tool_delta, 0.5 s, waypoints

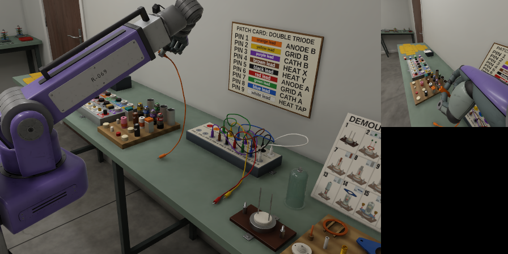R -96 290 1162, -49 87 8, 18 1 98, 0, tips 18 37 104, 19 59 104, 7 34 77, -8 30 69, -17 31 62. Base. Camera 708, 0 43 90, 100 -1 0

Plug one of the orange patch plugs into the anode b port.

R406515490503511513501t501504498i500497499m500500498r500500497l501500500 B500500500
